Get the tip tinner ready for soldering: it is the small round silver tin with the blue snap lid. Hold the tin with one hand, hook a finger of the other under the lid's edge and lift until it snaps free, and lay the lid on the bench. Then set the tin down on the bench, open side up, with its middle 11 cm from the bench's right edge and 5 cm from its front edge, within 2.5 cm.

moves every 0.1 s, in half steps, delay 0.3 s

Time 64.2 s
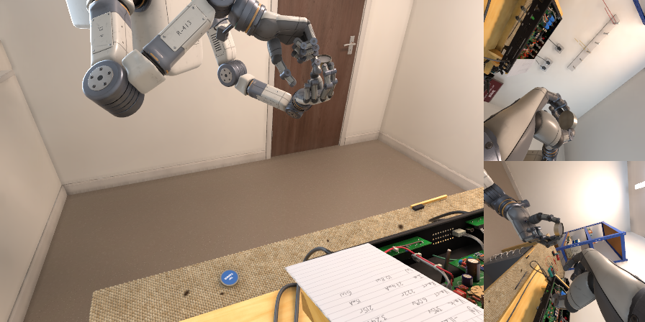C530 R531532399544581461585476547033t515513624i515580625m507543575r490541566l479539560e443533380 L549534430490405471471475592033t515478624i524430625m506430625r490457556l478458550e490555501

R537504576498496502500
R527510557498496500500
R517518534
R510524521
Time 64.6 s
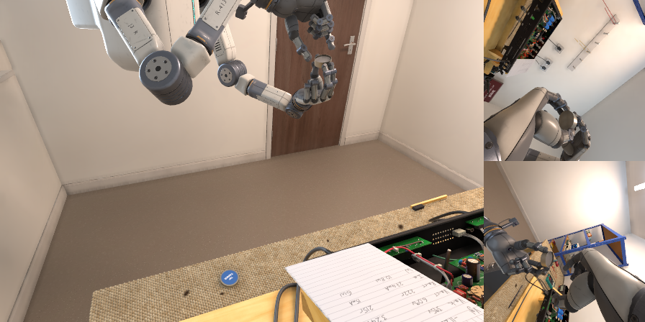C530 R543523419544582463585476547033t515513624i515580625m507543575r490541566l479539560e464531389 L549535430490405471471475592033t515478624i524430625m506430625r490457556l478458550e490555501

R505526513 Lt500483496i499508498m500509497
R501524508
R500518504
hold
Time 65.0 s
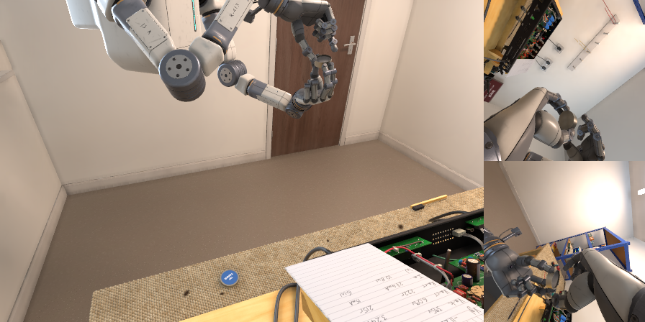C530 R547526427544582463584476548033t515513624i515580625m507543575r490541566l479539560e468532394 L549535430490405471471475592033t515478624i524430625m506430625r490457556l478458550e490555501

hold
hold
Rt500506500i500495500
hold
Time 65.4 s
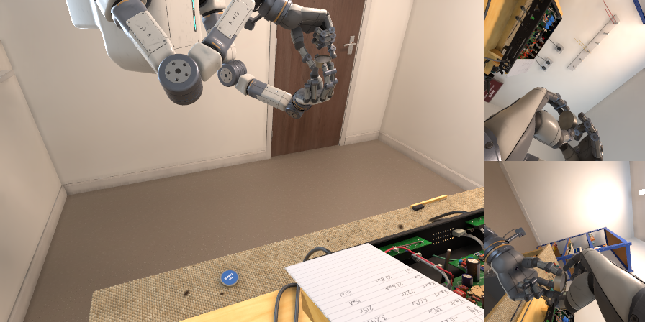C530 R547530429545582463584476549033t515513624i515580625m507543575r490541566l479539560e467534395 L549535430490405471471475592032t514478624i523431625m506430625r490457556l478458550e490555501

Ri500495500
Rt500504500i500495500
Rt500504500
Rt500504500i500496500
Rt500501500i500498500
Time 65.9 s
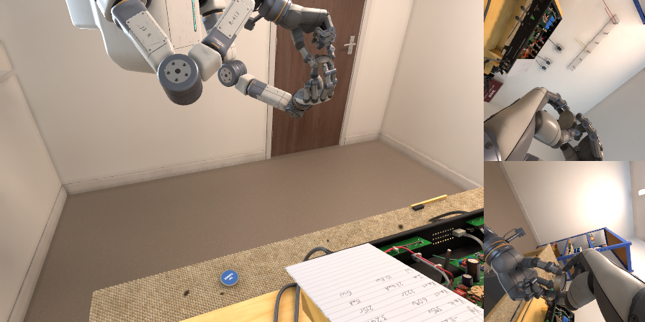C530 R547530429545582463584476549026t515519624i515575625m507543575r490541566l479539560e467534395 L549535430490405471471475592032t514478624i523431625m506430625r490457556l478458550e490555501

Rt500505499i500494499m500500498r500500498l500500498
Rt500510498i501490498m500500497r500500497
Rm500500497r500500497l501500497
Rt500511498i501489498m500500497r500500497
Rm500500497r500500497l501501497
Ri501489498m500500497r500500497
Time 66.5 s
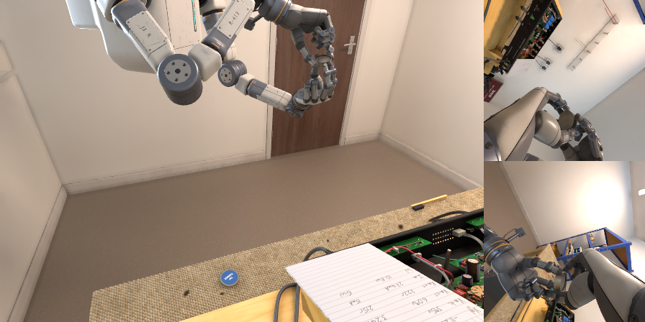C530 R547530429544582463584476549021t515521624i515572625m507544572r490541564l478539558e467534395 L549534430490405471471475592032t514478624i523431625m506430625r490457556l478458550e490555501

Rt500512498m500500497r500500497l500500498
Rt501512498m500500497r500500497l500500498
Rm500500497l500500498 Lt501491499i499504499m500505499
Ri502488498m500500497r500501498l500501498 Lt499500500i500501500m500501500
Lt500502500i500498500m500498500
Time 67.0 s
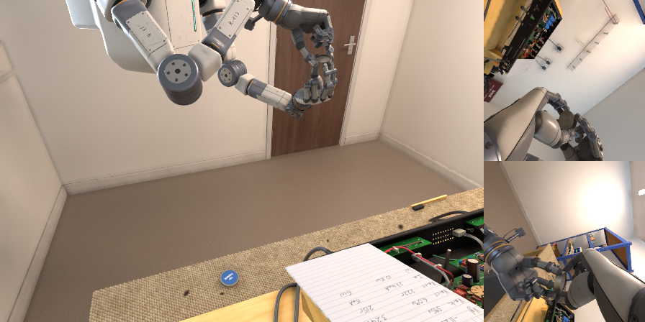C530 R547530429545582463584476549021t515521624i515571625m507544569r490540561l479540555e467534395 L549534430490405471471475592032t514478624i523431625m506430625r490457556l478458550e490555500

Rm500501498r500501498l500501499 Lt500503500i500496500m500496500
Lt500509500i500489500m500490500r500501502l500501501
Lt501509500m500490500r500503503l500501503
Rr499502499l500501499 Lt501506500m500494500r500502506l501502506
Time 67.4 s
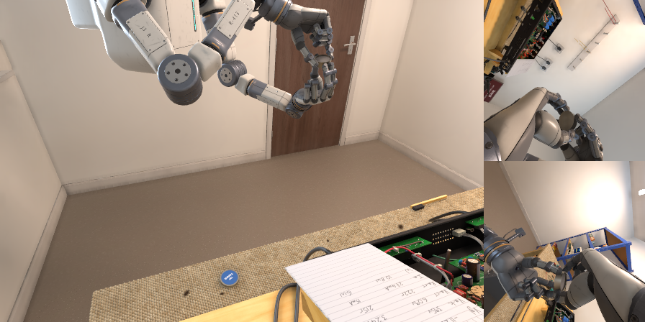C530 R547530429545582463584476549021t515522624i516571626m507544564r490541558l479541552e467534395 L549535430490405471471475592036t514480625i524430625m506428626r490457556l478458550e490555500

Lt501501500r500501504l501500504
Ll501500502
Lr500500502l500500502
R500490498 L500502500
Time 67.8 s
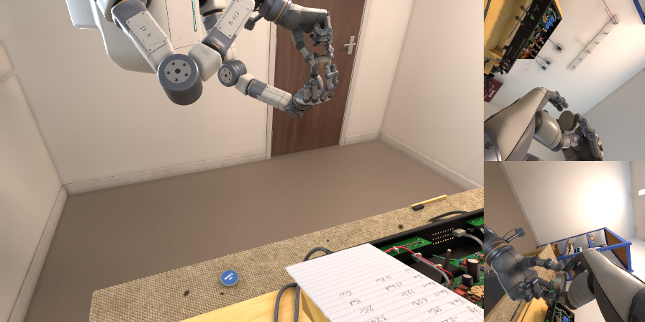C530 R547530429545582463584476549021t515522624i516571626m507545563r490542556l478541552e467534395 L549534430490405471471475592054t514488625i524420625m506419626r490459558l478459552e490555501

R497476492 L500504500r500500502
R490472477 L502506502r500500502l500500502
R480478458500502500500 L502508502r500500502
R468490437502504498500 L502510502r500500502l501500501
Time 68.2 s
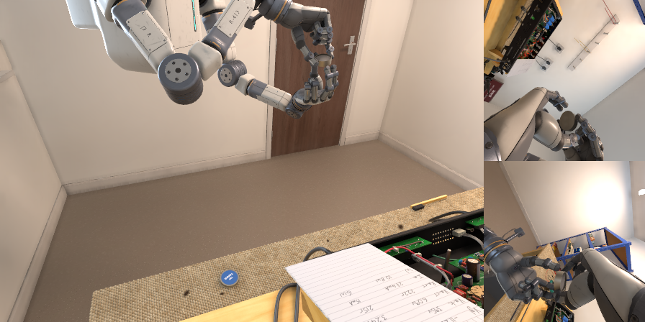C530 R547529428544582463584476549021t515522624i516571626m507545563r490543556l478542551e467534395 L549535430490405471471475592054t515488625i524419625m506418626r490460563l478460557e490555501

R458502418502506498500 L500510502
R448514409502506498500 L500512504l501501501
R442530412500506500500 L502514504
R439546420496508502500 L503518506
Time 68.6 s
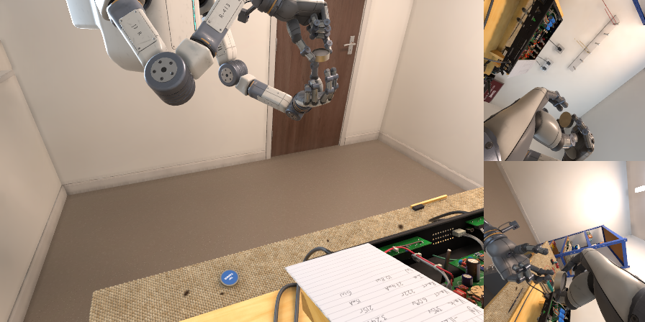C530 R543525420545582463585475547021t515522624i516571626m507545563r490543556l478542551e463532389 L549536431490405471471475592054t515488625i524419625m506418626r490460565l478460559e491555500

R440556430494508503500 L501518506
R440562436493506505500 L503520506
R438566438493506505500 L503520508
R437568440491508505500e392480496 L505520513
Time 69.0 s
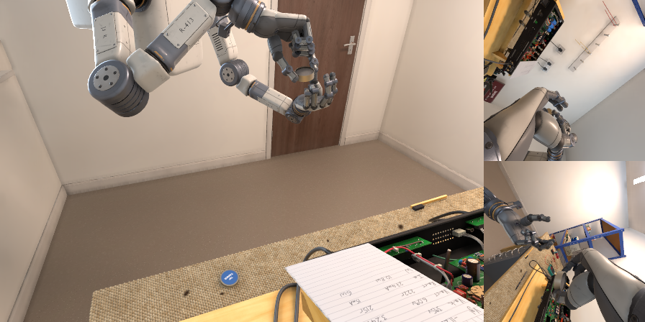C530 R529533399543581460587475543021t515522624i516571626m507545563r490543556l478542551e441534380 L550540432490405471471475592054t515488625i524419625m506418626r490460566l479461560e492554500

R435568440491508505500e398472500 L504520516
R435568442493508505500 L506518521
R435570442493508505500 L506514521
R435568446493508505500 L506510521
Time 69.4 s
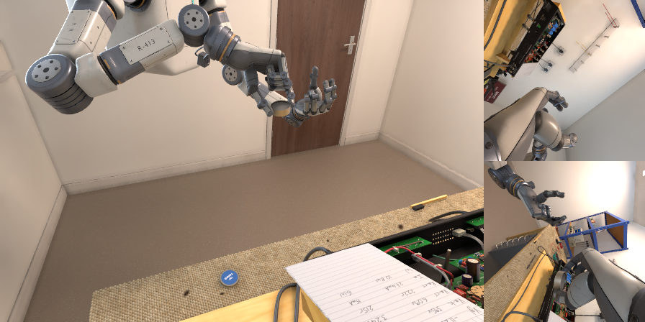C530 R515547386538580454590480539021t515522624i516571626m507545563r490543556l478542551e417530377 L550544434490405471471475592054t515488625i524419625m506418626r490460566l479461560e494553500

R431570445493508505500 L506510523
R430570449493506505500 L508508525
R428570451491506505500 L508506525
R426570453491508505500 L506506525
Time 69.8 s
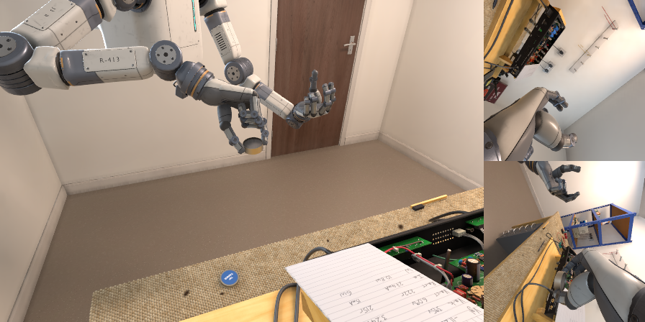C530 R503560374533579448592485536021t515522624i516571626m507545563r490543556l478542551e399521378 L551547438490405471471475592054t515488625i524419625m506418626r490460566l479461560e496553501

R426570453493508505500 L506506525
R426570455493508505500 L506506525
R424570459491508505500 L506504525
R425568461492508503500 L506504525
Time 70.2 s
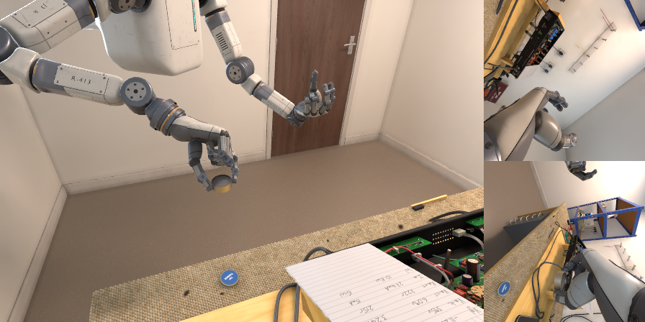C530 R485576362527577442594490531021t515522624i516571626m507545563r490543556l478542551e387519385 L553549444490405471471475592054t515488625i524419625m506418626r490460566l479461560e497553503

R423570461493508505500 L506504525
R423568461493508505500 L506506521
R423570461493508505500 L506504519
R427574463494506503500 L506502517
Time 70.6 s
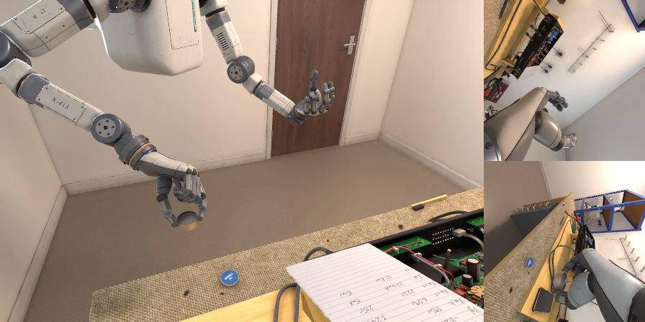C530 R468591353522574437596494526021t515522624i516571626m507545563r490543556l478542551e381521393 L554550449490405471471475592054t515488625i524419625m506418626r490460566l479461560e498553506

R437580468494506503500 L504504516
R454584478496506504500 L505504515
R477582488 L503502512
R492568495 L503502510
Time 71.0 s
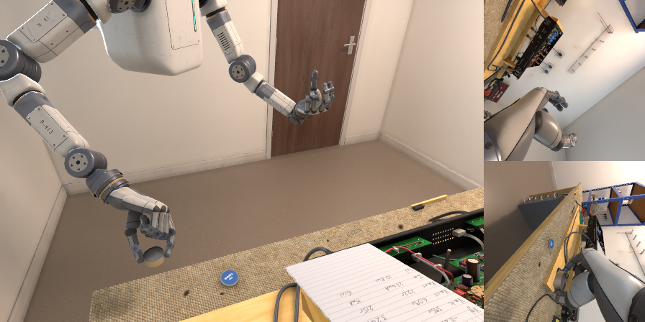C530 R452607344516572432598499522021t515522624i516571626m507545563r490543556l478542551e380526400 L556550453490405471471475592054t515488625i524419625m506418626r490460566l479461560e499553508

R498544500 L503502510
R500528502 L503502508
R500522500 L501500506
R500516500 L500500504
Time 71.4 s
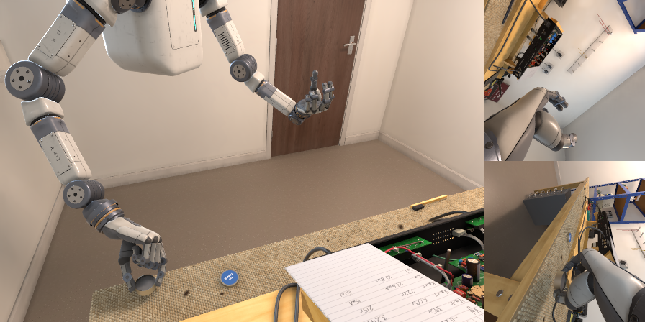C530 R447623342514571431598500520021t515522624i516571626m507545563r490543556l478542551e387537402 L556551456490405471471475592054t515488625i524419625m506418626r490460566l479461560e500552509

Rt502512498i500489497
hold
hold
hold
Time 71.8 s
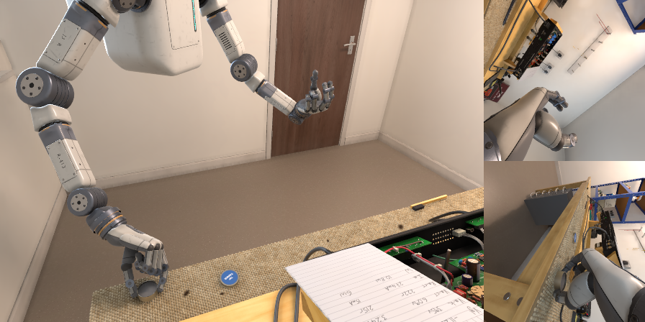C530 R447627342514571431598500520021t515522624i516571626m507545563r490543556l478542551e391540403 L557551457490405471471475592054t515488625i524419625m506418626r490460566l479461560e501552509

hold
R498502498
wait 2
Rt501508498i502491498
Rt500503500i500497500
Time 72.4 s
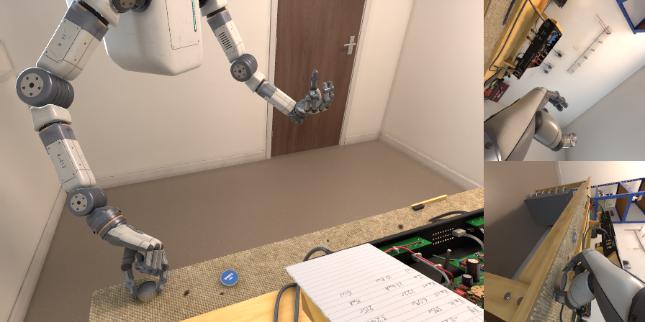C530 R447627342514571431598500520021t516522624i514571625m507545563r490543556l478542551e391540403 L557551457490405471471475592054t515488625i524419625m506418626r490460566l479461560e500552509

Rt500499500i500501500
R500500500t500497500i499503500
Rt501495500i500504500
Rt501489500i501510500m500499505r500498504l501498503
Rt501489500i501508500m500500506r500499504l501497504
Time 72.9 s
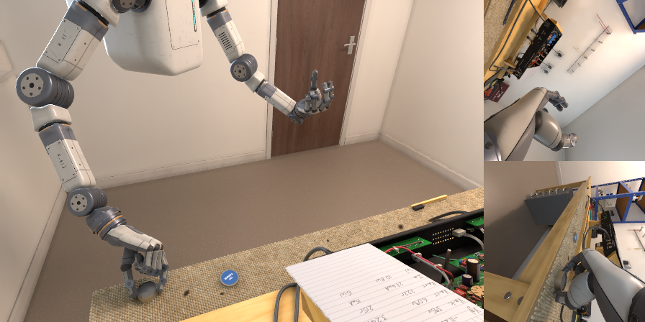C530 R447627342514571431598500520023t515521625i514573625m507545563r490543556l478542551e391540403 L557551457490405471471475592054t515488625i524419625m506418626r490460566l479461560e500552509

Rt500491500m500500506r500498507l500499503
Ri500501500m500500506r500500504l500499502
Rt500501500r500500503l500500502
R500498500t500503500m500500503r500500502
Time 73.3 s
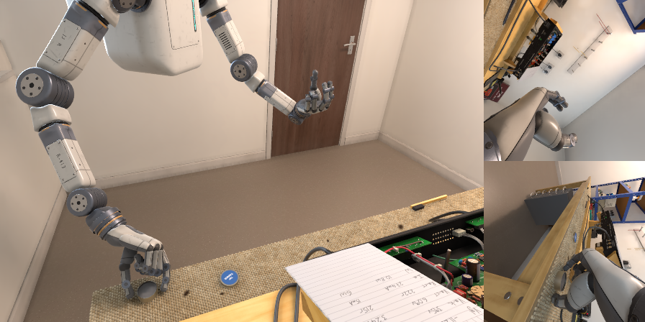C530 R447627342514571431598500520036t515511625i515582625m507544567r490542559l478540553e391540403 L557551457490405471471475592054t515488625i524419625m506418626r490460566l479461560e500552509

R500484500r500500502l500500502
R500466500t500502500r500500502
R500452504l501500502
R499442508r500499501
